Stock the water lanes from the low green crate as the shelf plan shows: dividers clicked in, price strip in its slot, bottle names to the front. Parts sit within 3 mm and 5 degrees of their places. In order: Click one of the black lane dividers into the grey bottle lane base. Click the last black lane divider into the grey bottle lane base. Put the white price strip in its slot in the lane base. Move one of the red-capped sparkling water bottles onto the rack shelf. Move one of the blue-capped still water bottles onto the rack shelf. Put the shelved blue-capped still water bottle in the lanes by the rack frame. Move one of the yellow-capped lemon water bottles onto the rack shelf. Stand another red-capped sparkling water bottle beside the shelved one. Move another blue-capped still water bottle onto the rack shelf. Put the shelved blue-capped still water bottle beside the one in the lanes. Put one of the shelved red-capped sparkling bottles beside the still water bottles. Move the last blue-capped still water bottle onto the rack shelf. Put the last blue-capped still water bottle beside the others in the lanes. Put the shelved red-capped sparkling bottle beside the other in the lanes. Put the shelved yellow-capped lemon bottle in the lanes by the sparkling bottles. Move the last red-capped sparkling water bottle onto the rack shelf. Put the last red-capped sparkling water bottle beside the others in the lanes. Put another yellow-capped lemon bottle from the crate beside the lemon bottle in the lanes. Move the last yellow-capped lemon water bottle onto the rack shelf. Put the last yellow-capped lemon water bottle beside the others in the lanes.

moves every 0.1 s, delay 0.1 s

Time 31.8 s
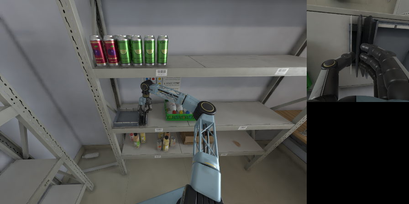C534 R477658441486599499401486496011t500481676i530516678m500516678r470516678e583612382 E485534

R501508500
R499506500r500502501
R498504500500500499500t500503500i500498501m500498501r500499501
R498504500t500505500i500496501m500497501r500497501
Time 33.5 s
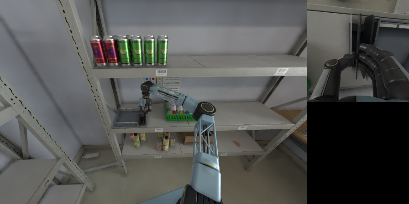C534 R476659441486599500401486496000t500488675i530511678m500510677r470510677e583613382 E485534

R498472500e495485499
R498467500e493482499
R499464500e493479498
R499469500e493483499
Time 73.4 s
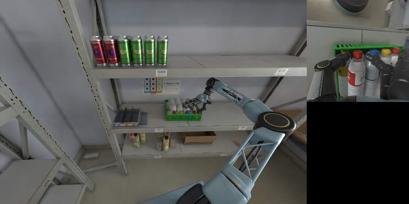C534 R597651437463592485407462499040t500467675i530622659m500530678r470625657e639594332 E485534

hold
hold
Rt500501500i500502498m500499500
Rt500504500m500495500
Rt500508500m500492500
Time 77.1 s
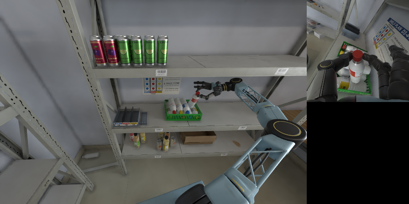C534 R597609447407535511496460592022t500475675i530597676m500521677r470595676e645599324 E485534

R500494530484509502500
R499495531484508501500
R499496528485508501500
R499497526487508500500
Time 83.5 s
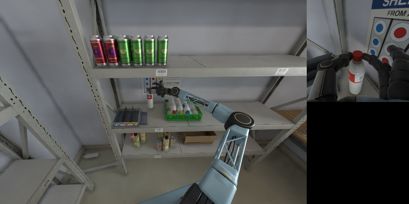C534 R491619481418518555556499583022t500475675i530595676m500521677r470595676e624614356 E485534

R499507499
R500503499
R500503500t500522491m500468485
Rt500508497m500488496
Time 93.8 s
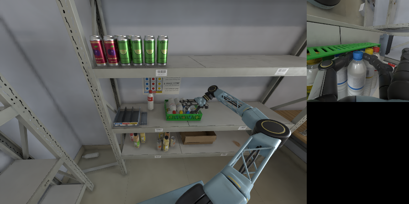C534 R581653437429569485431428499024t500475675i530622659m500523677r470622660e643606332 E485534

R501487499498505501500t500528487i500492506m500456476r500492506
R501476498498511503500i500492506r500492506
R501471496498515506500i500492505r500492505e514494473
R501471495499517507500i500492505m500457477r500492505
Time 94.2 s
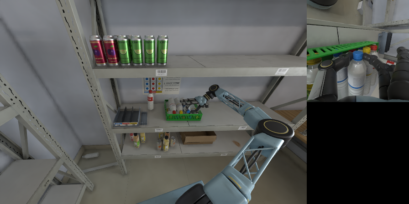C534 R581651437428568487431428503022t500476675i530614666m500522677r470614666e644603329 E485534

R501473494499518507500i500492505r500493504
R501473492498519507500i500492505r500492504
R501473491496517507500i500492504
R502474492493514507500i500495502r500494503
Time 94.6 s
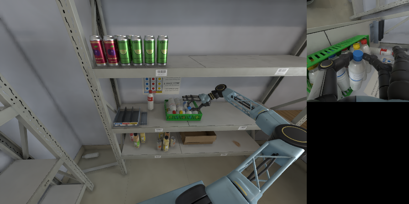C534 R581638435421561506442422523022t500476675i530604672m500522677r470603672e650599316 E485534

R501475493489510508500i500497501r500494503
R501476493485507509500i500496501
R502477495484506509500
R502478497484506509500
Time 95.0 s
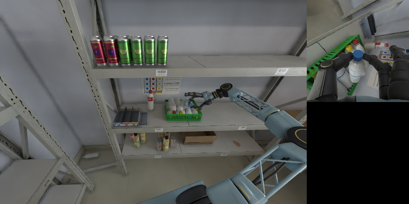C534 R582628432416554511455422543022t500476675i530597675m500522677r470596676e651594309 E485534

R501479500484507509500e498499505
R500480504484507508500
R500482508484507508500
R499482511484508507500
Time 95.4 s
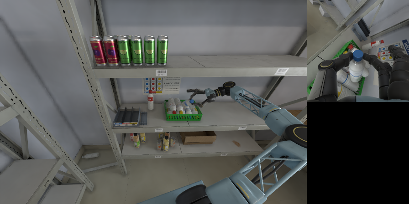C534 R582620432411545507469430564022t500476675i530594676m500522677r470595676e649593311 E485534

R500485517484509507500
R500485522484509506500
R499487527483508505500
R499487530483507503500
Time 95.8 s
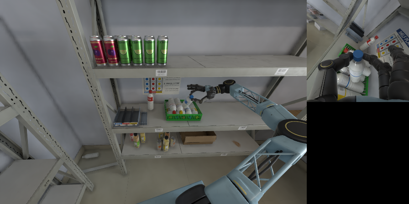C534 R582613438408538508484445582022t500476675i530594676m500522677r470595676e646590317 E485534

R499489533482506502500
R499490534482506502500
R499493534483506501500
R499495532484506500500
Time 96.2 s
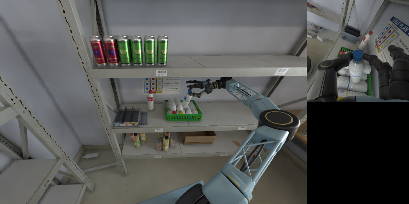C534 R582608451407536507494467594022t500476675i530594676m500522677r470595676e637589332 E485534

R498496529485505500500
R498498527486505500500
R499499524488505500500
R499499519490504499500
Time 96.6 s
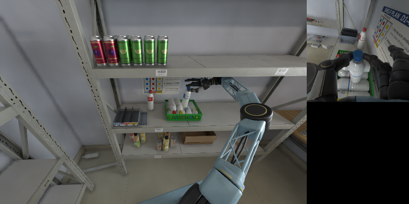C534 R582606462407536505500487599022t500476675i530594676m500522677r470595676e626590347 E485534

R499499511494502499500
hold
hold
R500500500
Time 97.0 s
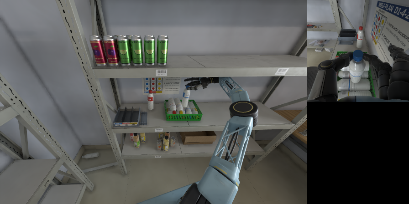C534 R582606469407537505504499600022t500476675i530594676m500522677r470595676e620592354 E485534

Re502504500
Re504508500
Re505512500
Re505514501
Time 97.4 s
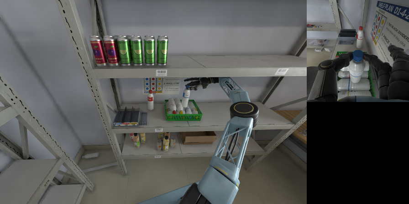C534 R581606469407538505505498600022t500476675i530594676m500522677r470595676e621594354 E485534

Re505515501
Re505515500
Re504515502
R499500500e503515502
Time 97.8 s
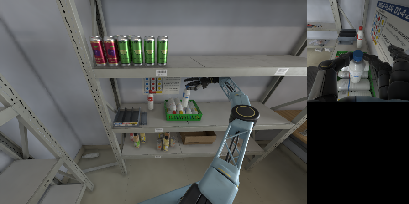C534 R582606469407538505505498600022t500476675i530594676m500522677r470595676e623600354 E485534

Re502515503
Re502515502
Re501515503
Re500515504
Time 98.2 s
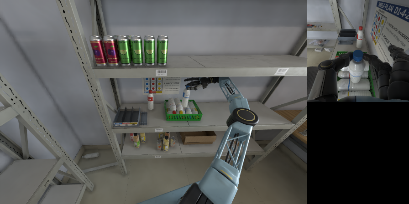C534 R582606469408538505505498600022t500476675i530594676m500522677r470595676e624606355 E485534

Re499514505
hold
hold
hold
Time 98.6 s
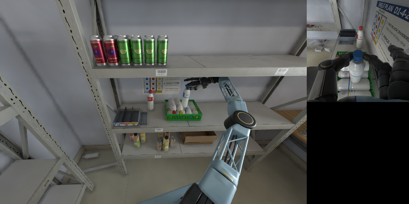C534 R582606469407538505505498600022t500476675i530594676m500522677r470595676e624611356 E485534

R499497500500501501500
R499494500500502501500
R500490499500504501500
R500486498500505501500
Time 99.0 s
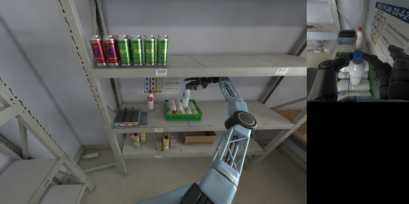C534 R581605469407537507507499600022t500476675i530594676m500522677r470595676e625611355 E485534

R501482498500506502500
R500480498501507502500
R501478498501508502500
R500478497501508503500e516498481
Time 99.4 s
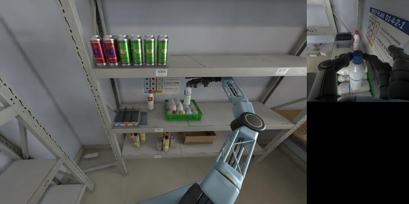C534 R581598469407535515515498599022t500476675i530594676m500522677r470595676e630609350 E485534

R496481498500507503500e513500485
R492485497500505502500
R488488496500502502500
R483490495501500502500
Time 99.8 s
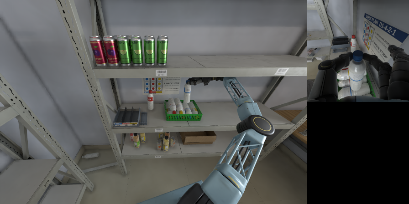C534 R579591468408532523524499597022t500476675i530594676m500522677r470595676e635608344 E485534

R475495494501497502500
R467497492500495502500
R459499492500493503500e495509507
R456499491500492503500e493510510
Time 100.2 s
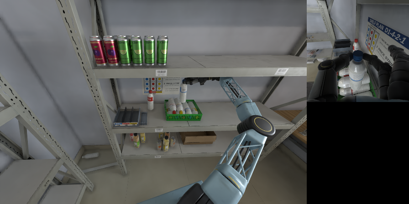C534 R568590466406529519519499598022t500476675i530594676m500522677r470595676e635609343 E485534

R451499490500491503500e490510514
R447499488500490503500
R445501488500490503500
R446502489500490503500e485509517
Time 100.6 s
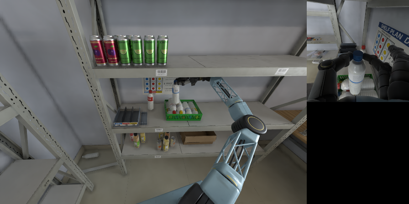C534 R550590462404525508508499600022t500476675i530594676m500522677r470595676e632612349 E485534

R447504489500491503500e485512518
R448507489500491503500e484513518
R453511489500491503500e485514516
R458516490500492503500e486515515
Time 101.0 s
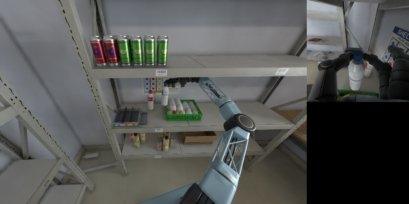C534 R526592457402521493493499600022t500476675i530594676m500522677r470595676e625616356 E485534

R463520492500493502500e487518513
R468524493500495501500e489518512
R475526495500496501500
R482528495500497501500
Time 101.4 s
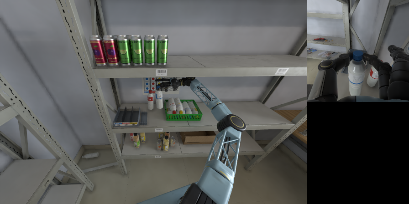C534 R511602454403519485484499599022t500476675i530594676m500522677r470595676e620623362 E485534

R489529497499498501500
R491527497
R495524498500499500500
R499521499
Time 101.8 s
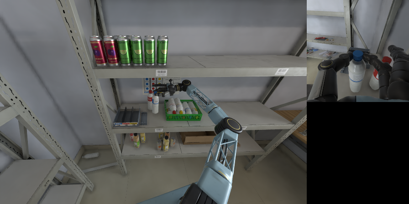C534 R506614452403517482482500598022t500476675i530594676m500522677r470595676e619631363 E485534

R501518500e500513500
R500514499
R500510499
R500506499
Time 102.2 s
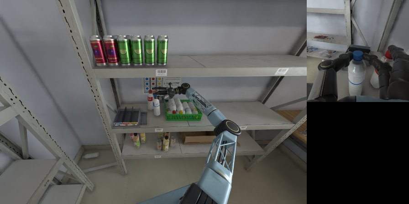C534 R506621452403517482481499598022t500476675i530594676m500522677r470595676e619636362 E485534

R500504500
R500503500t500522491m500467485
Rt500508497m500488496
R500501499t500499500m500499500
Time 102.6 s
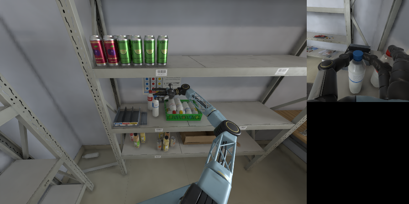C534 R506623453403517482481499598022t500476675i530594676m500522677r470595676e620637362 E485534

Rm500501500
Rt500499500
hold
Rt500498500i500502499m500502500r500502499
Rt500493500i500511495m500507500r500509496
Rt500491500i500520489m500509500r500517490
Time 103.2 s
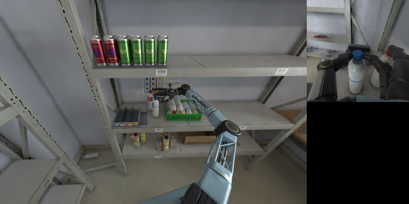C534 R506623453403517482481499598028t500473675i530595676m500525678r470595676e620637362 E485534

Rt500492500m500506500r500517490
Rt500496500i500516489r500516489
Ri500512491r500514489
Rt500501500i500510493r500511491
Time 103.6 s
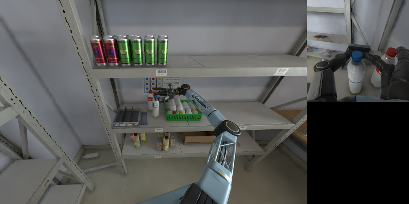C534 R506623453403517482481499598044t500465675i530614665m500532678r470613666e620637362 E485534

Ri500507495
Rr500504497
Rt500500501
hold
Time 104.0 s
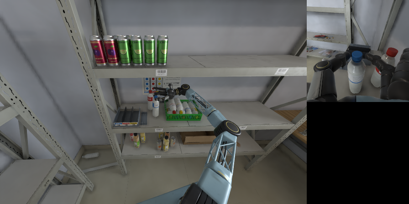C534 R506623453403517482481499598043t500466675i530625657m500532678r470624657e620637362 E485534

R500499500500501501500i500501499
R502499498500508502500
R504500496499515504500
R506500495499519506500
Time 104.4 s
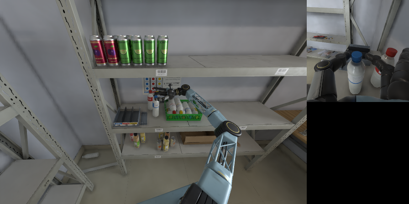C534 R506623452402516485485499599043t500465676i530623658m500532678r470625657e622638360 E485534

R503501496500520506500e531519466
R500501497500520506500
R500499496501520506500
R500500496501521505500
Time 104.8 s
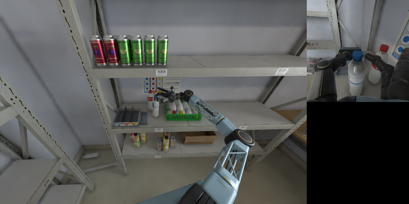C534 R507623452401509512512500599043t500465676i530623658m500532678r470625657e634644347 E485534

R500501496501521504500
R500500496501521504500
R499500497501521503500
R499500496501520502500
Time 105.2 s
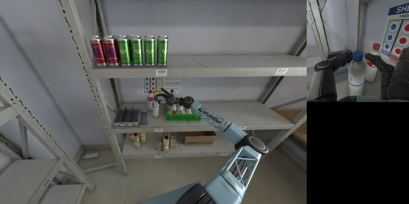C534 R507623451407503536536499593043t500465676i530623658m500532678r470625657e643642336 E485534

R499499496501520502500
R499500497501520501500
R498500497500519500500e497438496
R497500497500519499500e490442502
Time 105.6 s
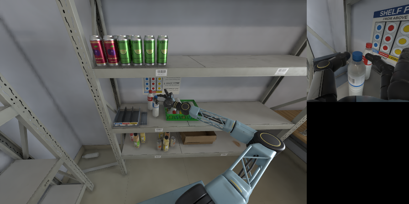C534 R507623450422499563563500578043t500465676i530623658m500532678r470625657e647623330 E485534

R498501498499520499500
R498500498498521498500
R497499498498521498500
R497499499497521498500e465445519
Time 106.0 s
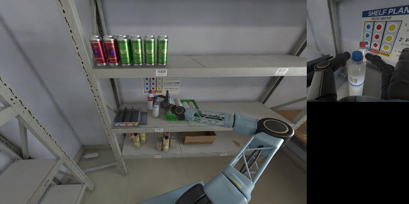C534 R506623450442500582582500558043t500465676i530623658m500532678r470625657e641600332 E485534

R497500499496521498500
R496499499496521497500
R495499499495521497500
R495498500494521498500
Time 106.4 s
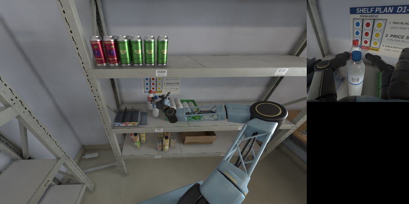C534 R506623450467505594594500533043t500465676i530623658m500532678r470625657e627580339 E485534

R496498499494521498500
R495498499493521498500
R495499500493521499500t500501500e450476522
R495498501493521500500t500502499m500499500e450478520
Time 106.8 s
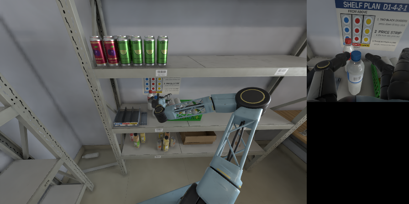C534 R505623449495513599600500505043t500465676i530623658m500532678r470625657e610568348 E485534

R495498501493520500500t500505499i500500499m500494499r500497502
R496498500494515500500t500501500i500502498m500499501r500500499
Rt500503499i500501499m500496499r500499500
Rt500499501m500502501r500502498
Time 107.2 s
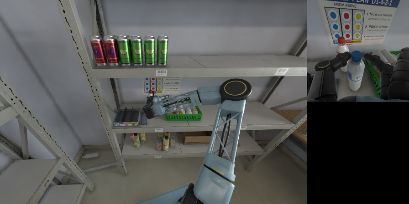C534 R505623449519522596598499480037t500468676i530621660m500529677r470622659e594561355 E485534

Rt500499500i500505496m500501500r500501500
hold
Ri500503497r500501500
R499500500
